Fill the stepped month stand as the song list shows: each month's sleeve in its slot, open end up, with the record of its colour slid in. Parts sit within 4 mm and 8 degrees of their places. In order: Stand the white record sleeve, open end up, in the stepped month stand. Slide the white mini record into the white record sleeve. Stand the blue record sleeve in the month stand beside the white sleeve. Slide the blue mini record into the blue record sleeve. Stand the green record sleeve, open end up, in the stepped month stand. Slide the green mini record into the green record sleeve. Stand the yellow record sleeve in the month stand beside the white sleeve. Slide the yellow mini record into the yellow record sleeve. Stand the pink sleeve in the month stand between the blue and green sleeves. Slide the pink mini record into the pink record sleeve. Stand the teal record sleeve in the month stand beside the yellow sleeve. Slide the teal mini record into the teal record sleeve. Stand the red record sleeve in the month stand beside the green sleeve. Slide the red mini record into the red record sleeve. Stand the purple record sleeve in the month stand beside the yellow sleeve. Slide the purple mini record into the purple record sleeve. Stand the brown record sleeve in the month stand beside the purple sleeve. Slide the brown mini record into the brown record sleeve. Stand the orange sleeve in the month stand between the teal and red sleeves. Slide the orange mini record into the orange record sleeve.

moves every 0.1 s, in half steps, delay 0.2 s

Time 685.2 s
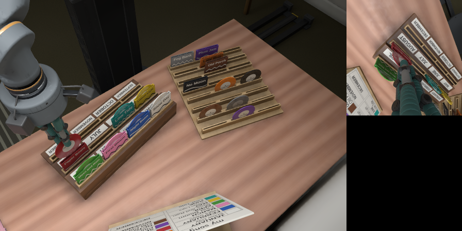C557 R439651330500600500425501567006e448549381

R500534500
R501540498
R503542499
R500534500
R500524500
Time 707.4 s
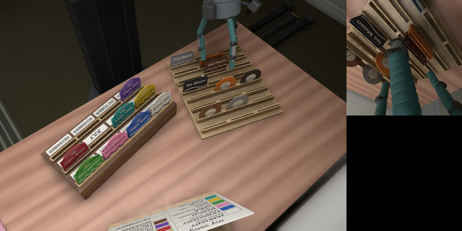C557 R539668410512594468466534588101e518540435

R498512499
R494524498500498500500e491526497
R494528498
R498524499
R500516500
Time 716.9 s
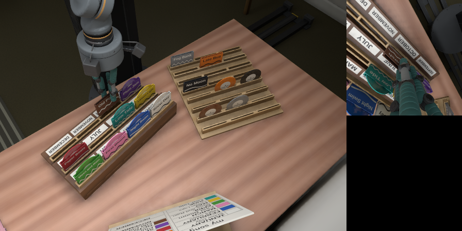C557 R458668374496600494426501567013e463537393

hold
R503500499496500505500
R504500501490500509500
R502498505490500511500
R501496504493502508500
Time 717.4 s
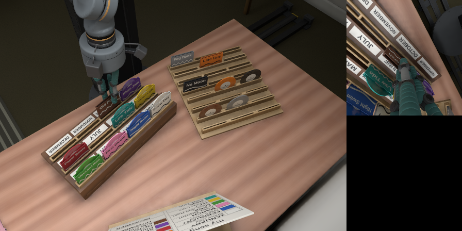C557 R458669374494599492425501566013e465539395

hold
R499500497500500500500
hold
R500500500
R500506500
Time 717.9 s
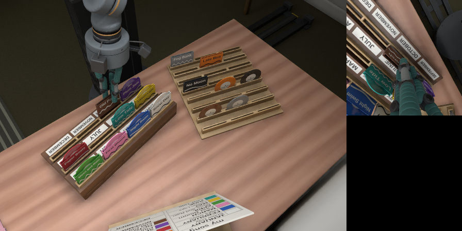C557 R458669374489599488426500567013e471541404

R498512499
R500512500
R501510503
R501510503
R502510501503500499500
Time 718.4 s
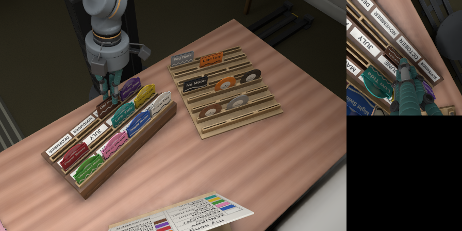C557 R458671374490599488425500567013e470542403

R501510498506500496500
R497514497509500493500
R495512496506500494500
R497508497504500495500
hold
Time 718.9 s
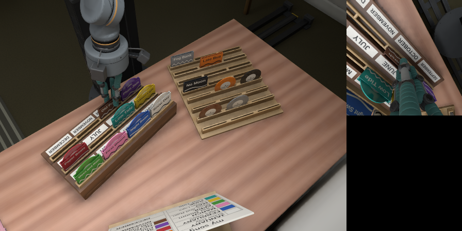C557 R458674374493599492425500567013e468544398

R499502497
hold
hold
R499502497500500500512
hold
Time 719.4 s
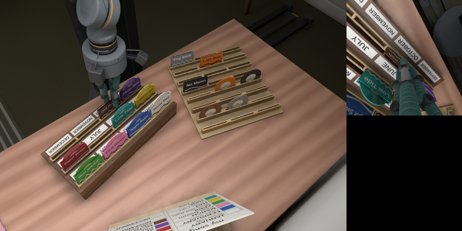C557 R458675374494600493425500567013e465544394

hold
hold
hold
hold
R500492500
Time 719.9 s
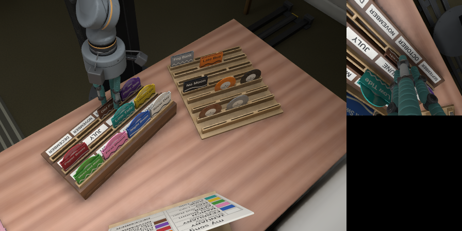C557 R458675374494600493425500567025e465544394

R500478500
R502460501501502498500
R504442501501504498500
R506434500501506498500
R521428501503510499500
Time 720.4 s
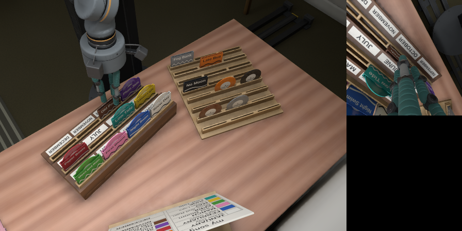C557 R458668374494600493426500567025e465539395

R542424500503514497500
R571438501503516497500
R594460499503516497500
R604482494503516497500
R604500492503516497500
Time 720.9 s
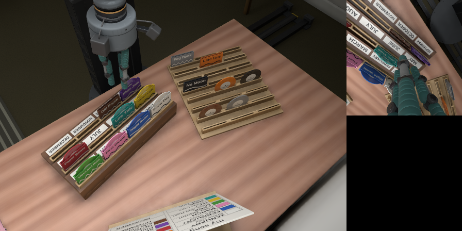C557 R469649373495600495434501575025e468524403

R601510490501516496500
R600514492501516496500
R602516493501516496500
R602518493501516498500
R600524492501516498500
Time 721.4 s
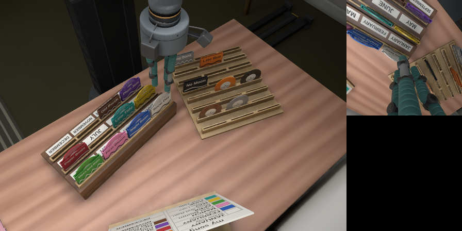C557 R498650371497600498447500585025e486527404

R598530492499514496500
R587542494499514496500
R570552495501516496500
R544548496501512496500
R518536496499508497500
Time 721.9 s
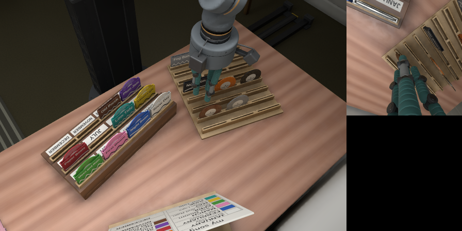C557 R524659370498600500460499592025e504539402

R503520497499506497500
hold
R498500499
hold
hold
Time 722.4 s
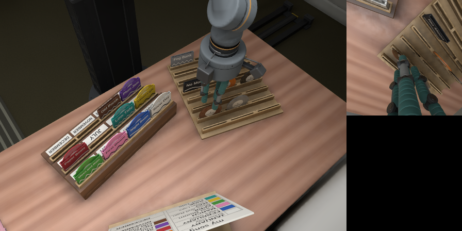C557 R528666369500600501466499594025e509546399

R500510500
R501524498
R501530498498498499500
R500528500
R500516500
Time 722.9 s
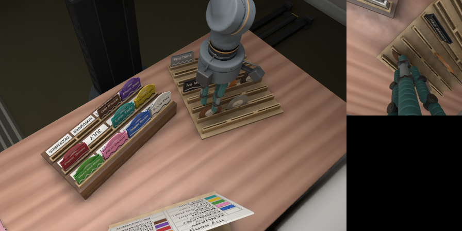C557 R528670369500600501466499594025e509548399

R500506500500500500500
hold
R500500500500500500481
hold
hold
hold
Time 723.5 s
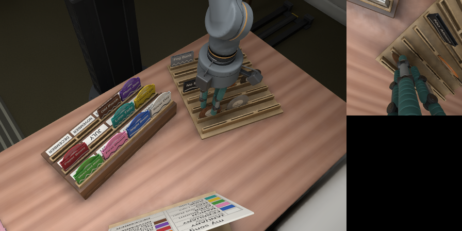C557 R528673369500600500465500594025e510550397

hold
hold
R500498500
R500488500500500500497
R500472500
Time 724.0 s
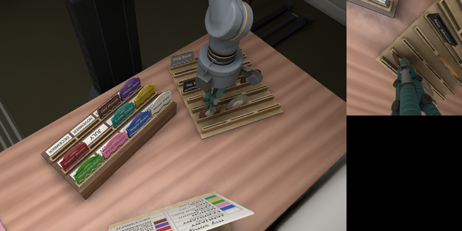C557 R528673369500600500465500594007e510550397

R500446500500498500500
R499420502500494500500
R493406502500490500500
R485404501502488501500
R464410500502486501500
